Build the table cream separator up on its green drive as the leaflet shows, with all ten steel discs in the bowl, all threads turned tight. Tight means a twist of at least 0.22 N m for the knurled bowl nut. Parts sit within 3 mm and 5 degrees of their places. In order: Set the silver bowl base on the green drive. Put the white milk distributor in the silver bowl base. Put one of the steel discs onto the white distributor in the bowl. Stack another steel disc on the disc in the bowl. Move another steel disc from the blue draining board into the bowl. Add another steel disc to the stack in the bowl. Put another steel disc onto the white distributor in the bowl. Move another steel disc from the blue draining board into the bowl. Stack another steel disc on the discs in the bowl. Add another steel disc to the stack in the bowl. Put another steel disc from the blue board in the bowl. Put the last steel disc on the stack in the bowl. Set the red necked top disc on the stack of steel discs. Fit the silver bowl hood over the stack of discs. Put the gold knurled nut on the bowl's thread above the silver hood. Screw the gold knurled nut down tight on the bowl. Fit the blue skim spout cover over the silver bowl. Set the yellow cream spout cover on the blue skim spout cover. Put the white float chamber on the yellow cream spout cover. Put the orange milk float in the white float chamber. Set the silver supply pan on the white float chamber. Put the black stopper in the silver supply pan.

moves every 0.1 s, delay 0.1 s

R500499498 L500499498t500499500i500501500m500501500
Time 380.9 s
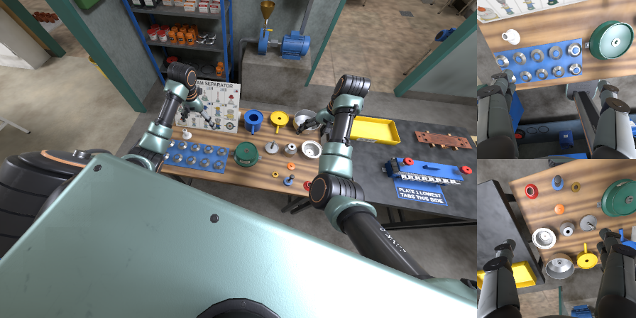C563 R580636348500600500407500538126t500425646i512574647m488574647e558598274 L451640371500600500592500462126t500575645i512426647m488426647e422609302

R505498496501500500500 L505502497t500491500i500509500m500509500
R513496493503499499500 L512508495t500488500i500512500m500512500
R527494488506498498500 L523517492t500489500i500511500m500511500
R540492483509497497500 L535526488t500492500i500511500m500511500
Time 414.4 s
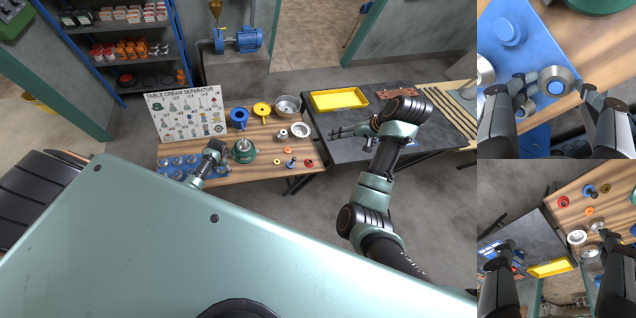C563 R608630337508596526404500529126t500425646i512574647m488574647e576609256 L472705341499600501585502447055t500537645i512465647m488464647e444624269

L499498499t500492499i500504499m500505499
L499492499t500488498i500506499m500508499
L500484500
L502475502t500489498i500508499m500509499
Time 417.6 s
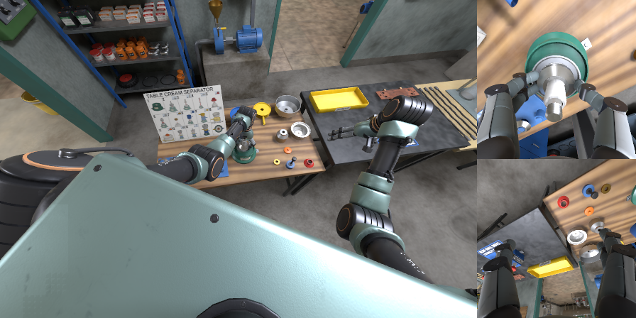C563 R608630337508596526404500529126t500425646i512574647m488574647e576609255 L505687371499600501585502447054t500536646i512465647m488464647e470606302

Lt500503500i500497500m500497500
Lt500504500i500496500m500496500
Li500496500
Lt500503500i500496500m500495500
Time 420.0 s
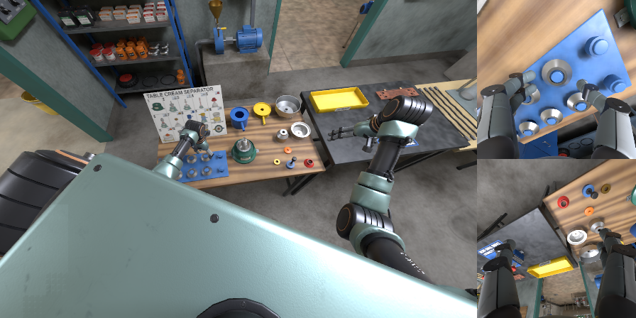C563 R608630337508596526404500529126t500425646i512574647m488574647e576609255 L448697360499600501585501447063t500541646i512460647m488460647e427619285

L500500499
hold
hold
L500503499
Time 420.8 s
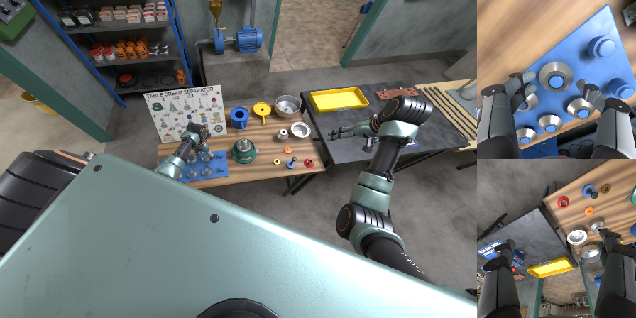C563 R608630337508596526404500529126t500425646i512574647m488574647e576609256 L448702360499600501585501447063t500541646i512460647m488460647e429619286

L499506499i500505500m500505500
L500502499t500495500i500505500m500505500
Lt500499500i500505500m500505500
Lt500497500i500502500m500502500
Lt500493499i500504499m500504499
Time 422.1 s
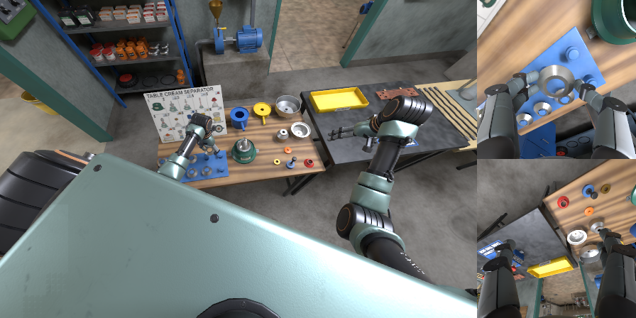C563 R608630337508596526404500529126t500425646i512574647m488574647e577609256 L462682360499600501585502447053t500535646i512466647m488465647e435620284

L546465502
L547469504
L550474508
L552481512
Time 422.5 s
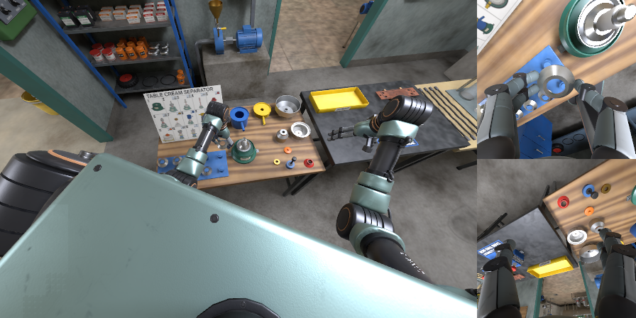C563 R608630337508596526404500529126t500425646i512574647m488574647e576609256 L482669362499600501585502447053t500535646i512466647m488465647e452619288

L553490517
L551498519
L539505516500501500500
L523509510
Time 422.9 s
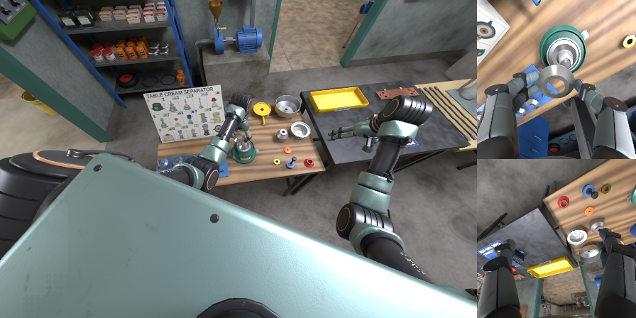C563 R608630337508596526404500529126t500425646i512574647m488574647e576609255 L501667368498600501585502447053t500535646i512466647m488465647e465612295

L509512503
L501512500
L498508499
hold
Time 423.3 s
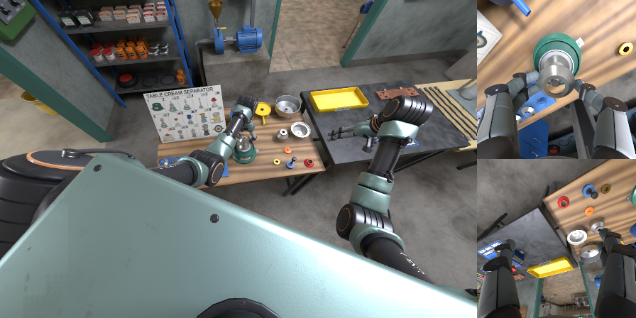C563 R608630337508596526404500529126t500425646i512574647m488574647e576609255 L505672370498600500584502446053t500535646i512466647m488465647e470608298

hold
hold
L500507500
L500516500
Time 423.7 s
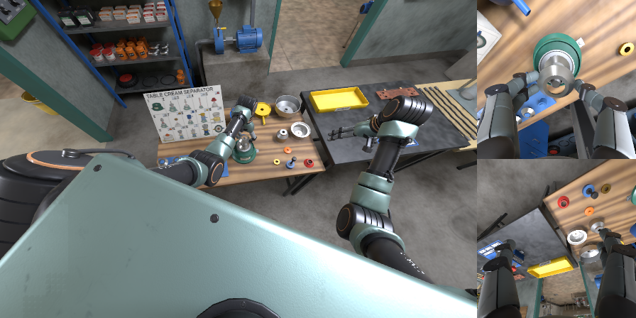C563 R608630337508596526404500529126t500425646i512574647m488574647e576609255 L505673370499600501584502446053t500535646i512466647m488465647e469608298

L500522499
L499523499
L499523499
L500520499t500492499i500506499m500507499
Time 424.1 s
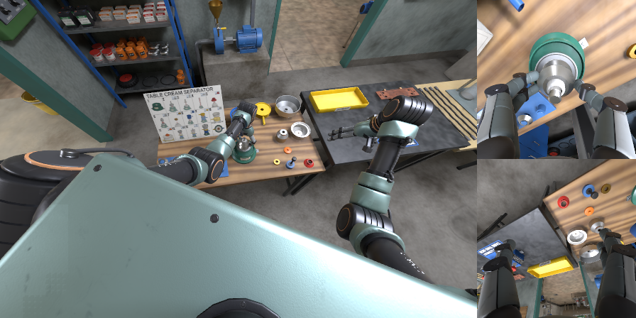C563 R608630337508596526404500529126t500425646i512574647m488574647e576609255 L505682371498600500584502446053t500535646i512466647m488465647e470607300

L500513498t500497500i500502500m500502500
L499505498t500501500i500499500m500499500
L499501499t500502500i500498500m500498500
Lt500503500i500496500m500496500
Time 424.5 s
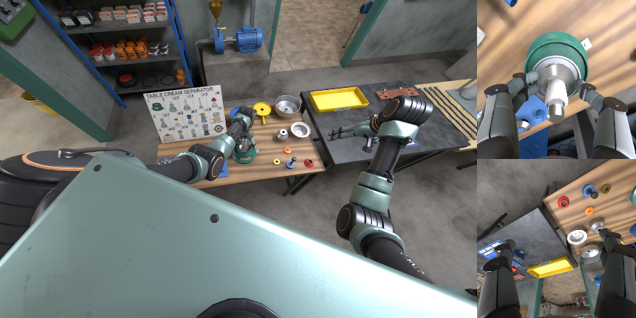C563 R608630337508596526404500529126t500425646i512574647m488574647e576609255 L505687371499600501584502447055t500537646i512465647m488464647e470606302

Lt500504500i500496500m500496500
Li500496500
Lt500504500i500496500m500495500
L498495499i500495500m500495500
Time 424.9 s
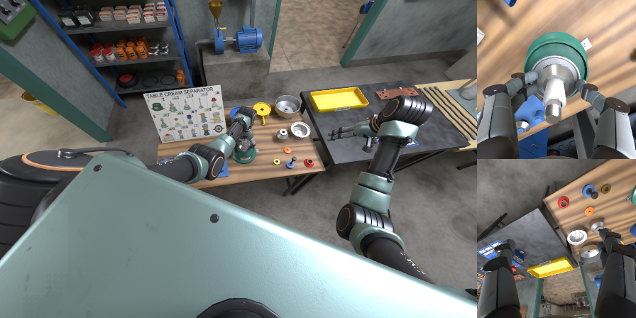C563 R608630337508596526404500529126t500425646i512574647m488574647e576609256 L505688371499600501585501447059t500540646i512463647m488463647e470606303

L498488499m500495500
L494484494m500498500
L487484486t500499500i500501500m500501500
L477487476
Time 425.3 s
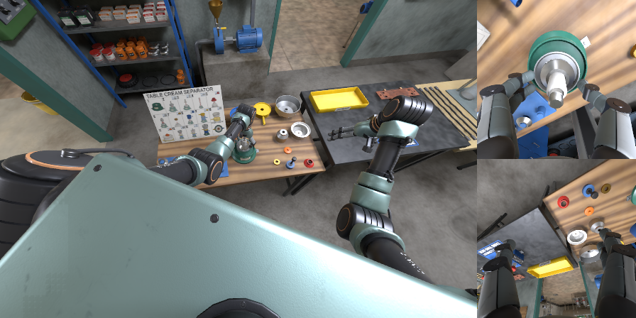C563 R608630337508596526404500529126t500425646i512574647m488574647e576609255 L503683369499600501584502446066t500542646i512459647m488459647e469608299

L468490468
L461494464m500501500
L458499465
L455504468
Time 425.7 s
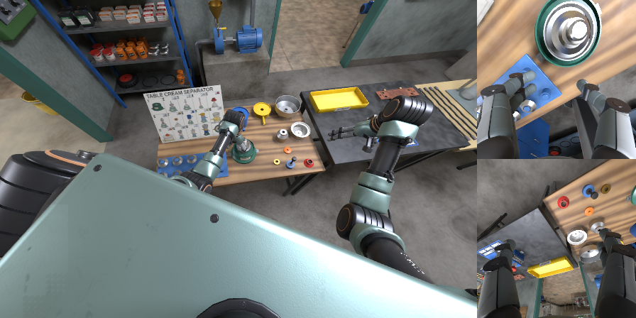C563 R608630337508596526404500529126t500425646i512574647m488574647e576609256 L489680356499600501584502446064t500541646i512460647m488460647e460618285

L454508471500499500500
L453512475
L452515478
L452518480
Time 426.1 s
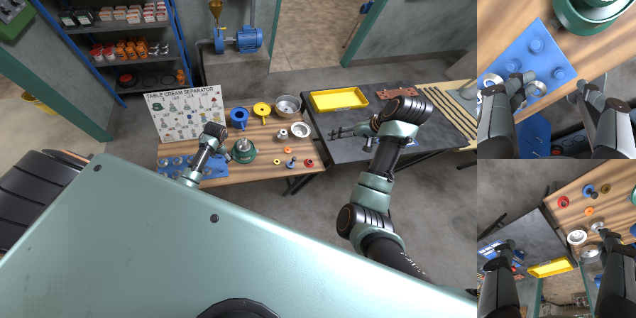C563 R608630337508596526404500529126t500425646i512574647m488574647e576609256 L467685344499600501585502447063t500541646i512460647m488460647e438624269

L454520482
L463520486
L476518490
L489515495
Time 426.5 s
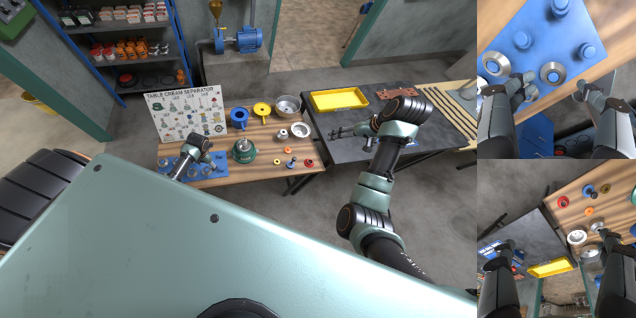C563 R608630337508596526404500529126t500425646i512574647m488574647e577609256 L452693338499600501585501447063t500541646i512460647m488460647e424622265

L497513498
L500509499
hold
hold
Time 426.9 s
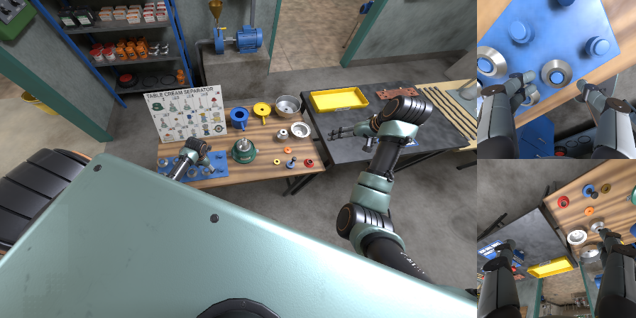C563 R608630337508596526404500529126t500425646i512574647m488574647e576609256 L451697338499600501585502447063t500541646i512460647m488460647e423622264

hold
hold
L501505500
L501511500
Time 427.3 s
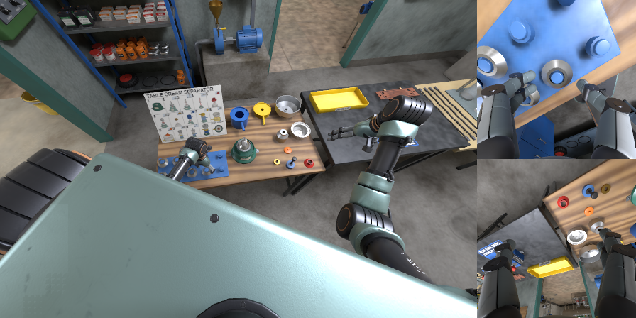C563 R608630337508596526404500529126t500425646i512574647m488574647e576609256 L451697338499600501585502447063t500541646i512460647m488460647e424622265

L501515499
L500515499t500496500i500504500m500504500
L500510499t500495500i500505500m500505500
L500505499t500495500i500505500m500505500
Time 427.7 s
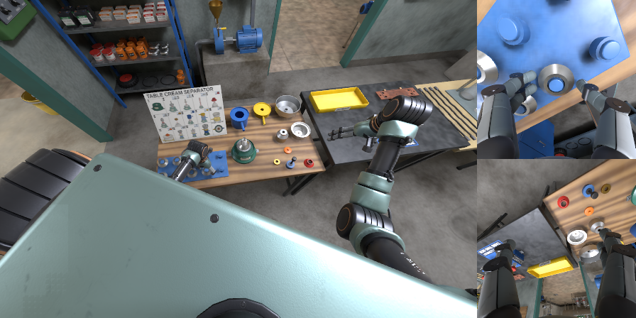C563 R608630337508596526404500529126t500425646i512574647m488574647e576609256 L451704338499600501585502447060t500539646i512462647m488462647e426622265

Lt500495500i500505500m500505500
Lt500499500i500501500m500501500
Lt500495499i500503499m500503499
L499498500t500491498i500506499m500506499
L499491499t500489498i500507499m500508499
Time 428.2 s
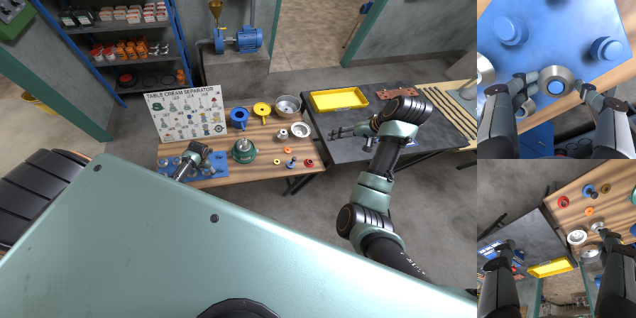C563 R608630337508596526404500529126t500425646i512574647m488574647e576609256 L452705338499600501585502447054t500536646i512465646m488464647e426623266

L500483500t500490498
L504475501t500490498i500508499m500509499
L509469505
L519465510
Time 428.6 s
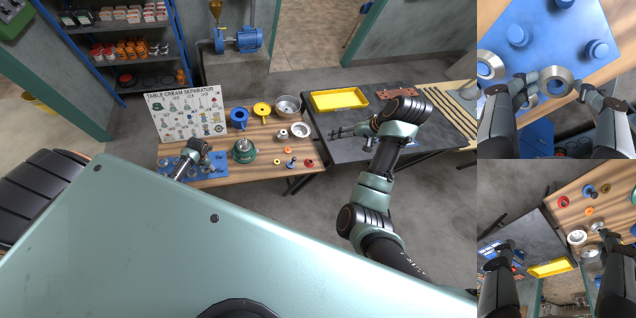C563 R608630337508596526404500529126t500425646i512574647m488574647e577609256 L453695339499600501585502447053t500535645i512466646m488465647e425622265

L528463516
L534462520
L536465521
L538469522
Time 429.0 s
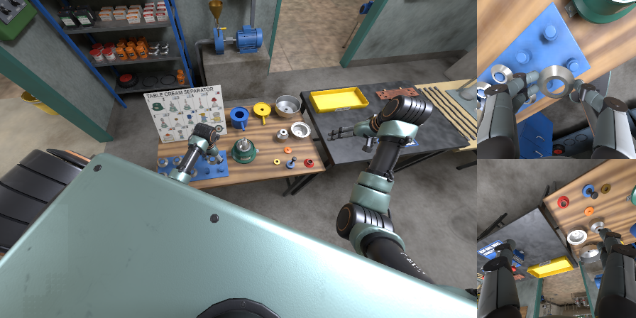C563 R608630337508596526404500529126t500425646i512574647m488574647e576609256 L466680347499600501585502447053t500535645i512466646m488465647e437623272

L540471524
L540476524
L542480525
L542484526
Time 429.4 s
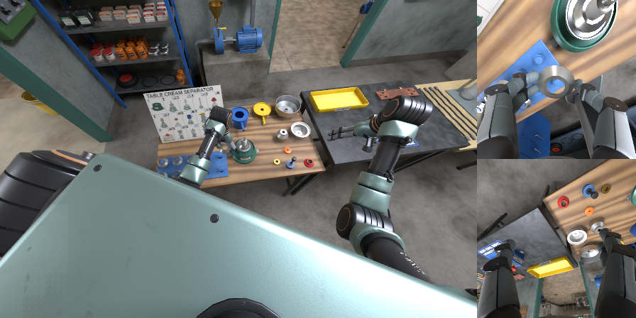C563 R608630337508596526404500529126t500425646i512574647m488574647e576609256 L482671356499600501585502447053t500535645i512466646m488465647e450621281

L543487527
L541492526500500500500
L537498523
L524505514
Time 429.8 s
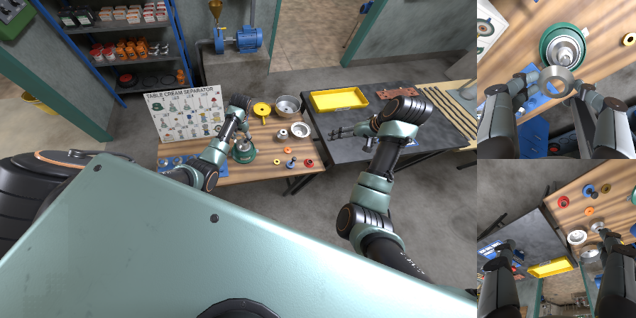C563 R608630337508596526404500529126t500425646i512574647m488574647e576609255 L500667367498600500585502447053t500535645i512466646m488465647e465613293

L512510506
L503513501
L499511500
L498506499
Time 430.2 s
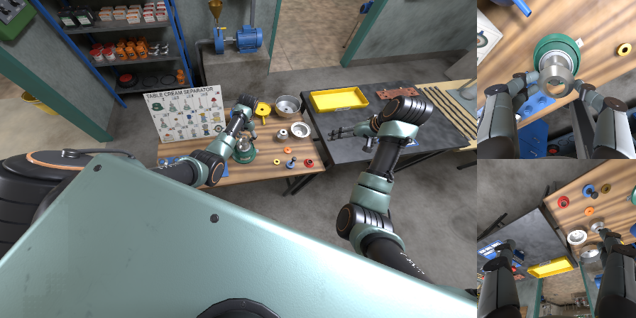C563 R608630337508596526404500529126t500425646i512574647m488574647e576609255 L505671370498600500585502447053t500535645i512466646m488465647e470608299

hold
hold
hold
L500507499
L500515500
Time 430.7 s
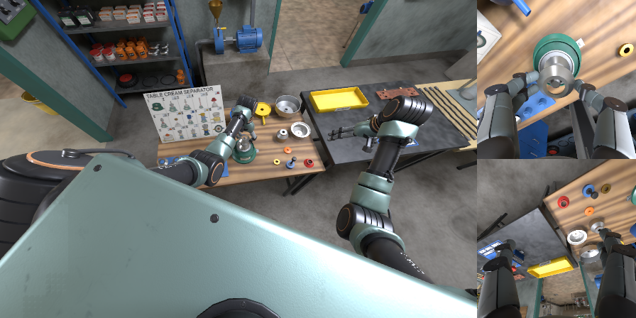C563 R608630337508596526404500529126t500425646i512574647m488574647e576609255 L505672370499600501585502447053t500535645i512466646m488465647e470608299

L499521500
L499522499
L499522498
L500519499t500492499i500506499m500507499
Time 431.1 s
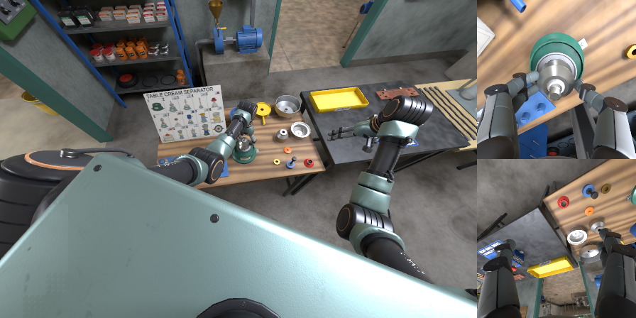C563 R608630337508596526404500529126t500425646i512574647m488574647e576609255 L505681371498600500585502447053t500535645i512466646m488465647e470607300

L499512499t500497500i500502500m500502500
L499505499t500501500i500499500m500499500
Lt500502500i500498500m500498500
L500499499t500503500i500496500m500497500
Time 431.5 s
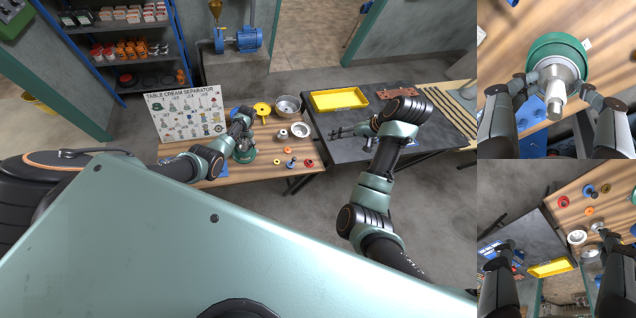C563 R608630337508596526404500529126t500425646i512574647m488574647e576609255 L505687371498600501585502447055t500537645i512465647m488464647e470606302

Lt500503500m500496500
Lt500503500i500497500m500497500
Lm500499500
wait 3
L499498498
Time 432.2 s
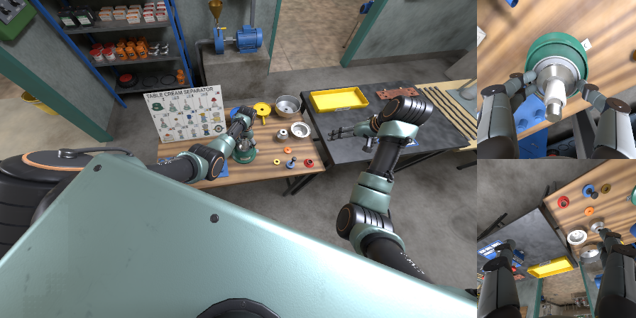C563 R608630337508596526404500529126t500425646i512574647m488574647e576609255 L505687371499600501585502447062t500540645i512461646m488460647e470606302

hold
hold
hold
L499493499
L498486498
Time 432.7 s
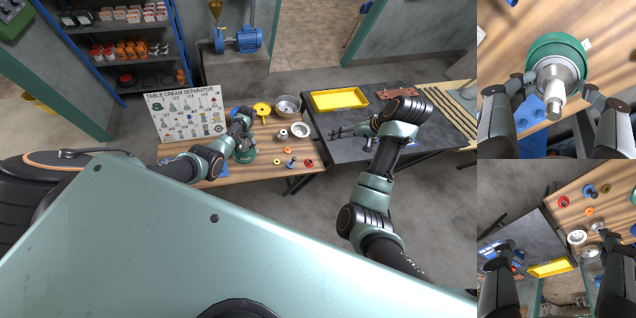C563 R608630337508596526404500529126t500425646i512574647m488574647e576609255 L505687370499600501585502447062t500540645i512461646m488460647e470606302

L493483492
L486484485
L475487476
L466491470
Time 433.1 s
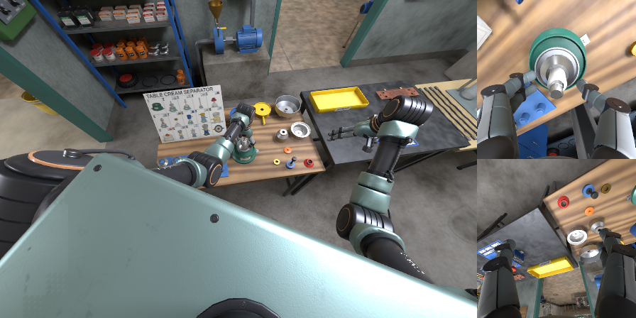C563 R608630337508596526404500529126t500425646i512574647m488574647e576609255 L502681368499600501585502447062t500540645i512461646m488460647e467611296

L458497470
L453501476
L449504485
L447507491
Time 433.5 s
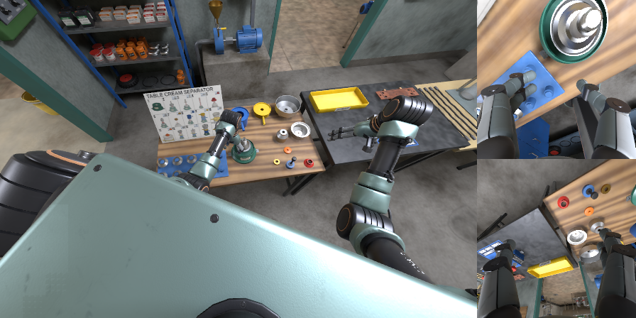C563 R608630337508596526404500529126t500425646i512574647m488574647e576609256 L486679357499600501585502447062t500540645i512461646m488460647e455620283

L447508496
L446509498
L447510500
L447511502
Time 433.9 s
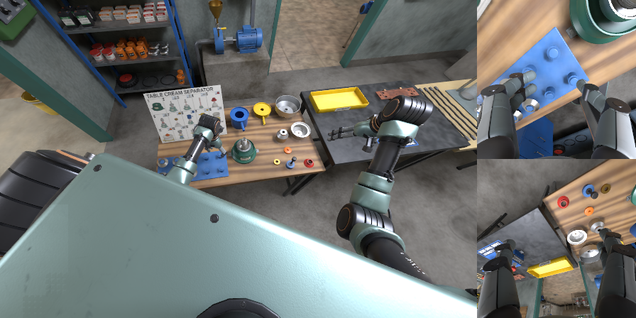C563 R608630337508596526404500529126t500425646i512574647m488574647e576609255 L464683355499600501585502447062t500540645i512461646m488460647e436622279

L448511502
L449511502
L450513502
L455514502
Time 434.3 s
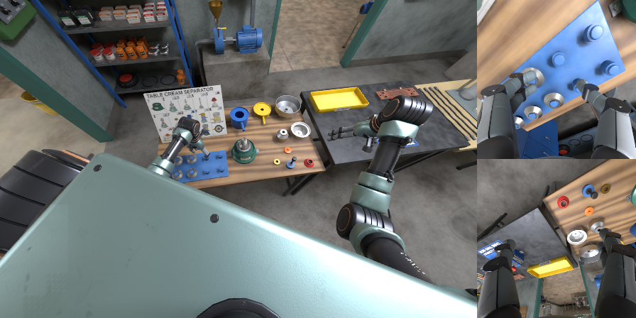C563 R608630337508596526404500529126t500425646i512574647m488574647e577609256 L442688356499600501585501447062t500540645i512461646m488460647e418618281

L469513502
L483512500
L494511499
L499510499501501501500
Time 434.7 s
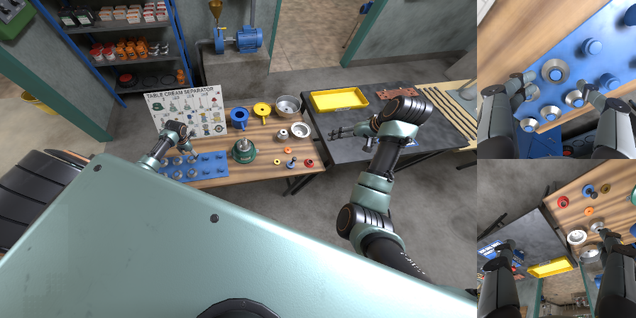C563 R608630337508596526404500529126t500425646i512574647m488574647e577609256 L428695357499600500585501447062t500540645i512461646m488460647e411614282

L501506499
hold
hold
hold
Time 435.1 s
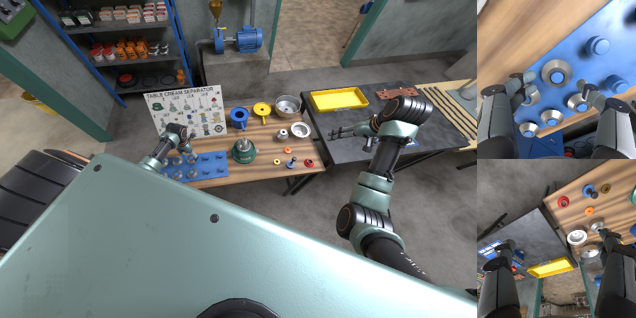C563 R608630337508596526404500529126t500425646i512574647m488574647e576609256 L427697357498600501584502446062t500540645i512461646m488460647e412615282

L501505499
L502511499500499499500
L501514499
L500515499t500496500i500504500m500504500
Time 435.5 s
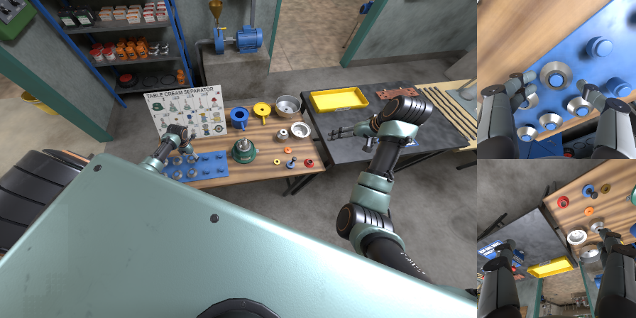C563 R608630337508596526404500529126t500425646i512574647m488574647e576609256 L428701357499600501585501447062t500540645i512461646m488460647e414616283

L500511499t500495500i500505500m500505500
L501505499t500495500i500505500m500505500
Lt500495500i500505500m500505500
Lt500498500i500501500m500501500
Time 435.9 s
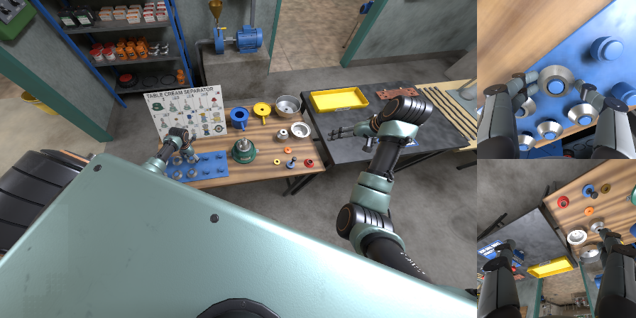C563 R608630337508596526404500529126t500425646i512574647m488574647e576609256 L428705357499600501585501447055t500537646i512465647m488464647e416616284

Lt500494499i500503499m500504499
L500498499t500491498i500506499m500507499
L500491499t500490498i500507499m500508499
L500483500t500489498i500508499m500509499
L504478500
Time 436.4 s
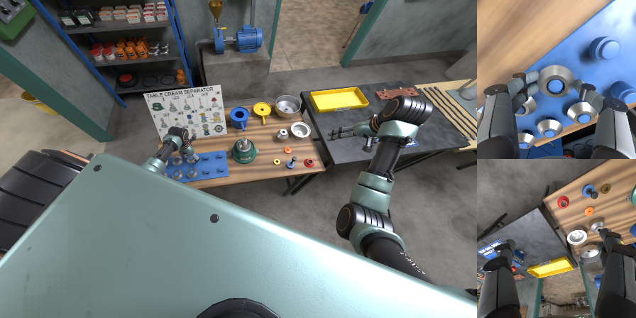C563 R608630337508596526404500529126t500425646i512574647m488574647e576609255 L428703357499600501585501447053t500535645i512466646m488465647e415616283

L511477500
L524474501
L537470504
L545468505
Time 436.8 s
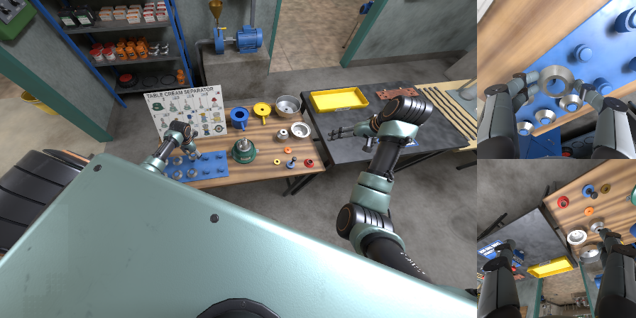C563 R608630337508596526404500529126t500425646i512574647m488574647e577609256 L435692358499600501585501447053t500535645i512466646m488465647e414616282

L547469505
L549470506
L548474506
L550476507
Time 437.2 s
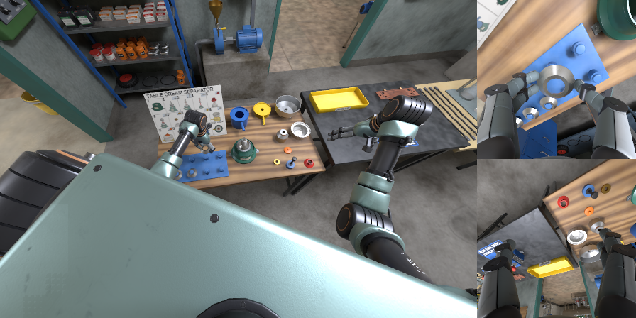C563 R608630337508596526404500529126t500425646i512574647m488574647e576609256 L455680361499600501585502447053t500535645i512466646m488465647e426619284

L550477508
L552479510
L551482510
L551485510
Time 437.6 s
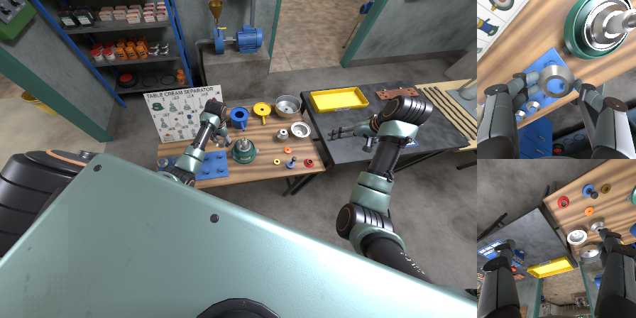C563 R608630337508596526404500529126t500425646i512574647m488574647e576609256 L477671364499600501585501447053t500535645i512466646m488465647e446619289

L552486511
L550491510500500500500
L545496509
L530504506
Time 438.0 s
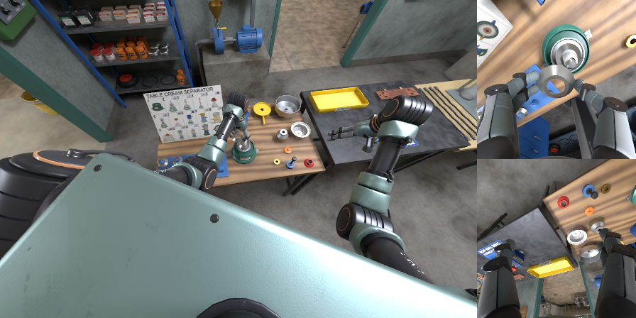C563 R608630337508596526404500529126t500425646i512574647m488574647e576609255 L498667369499600501585501447053t500535645i512466646m488465647e464613295

L516510503
L504513500
L500511499
L498506499
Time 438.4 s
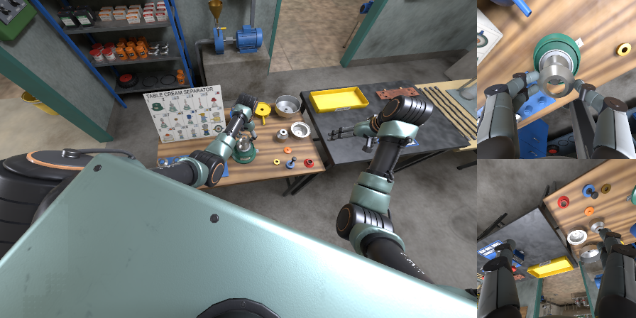C563 R608630337508596526404500529126t500425646i512574647m488574647e576609255 L505671370499600501585502447053t500535645i512466646m488465647e470609298

L499502499
hold
hold
L499506500
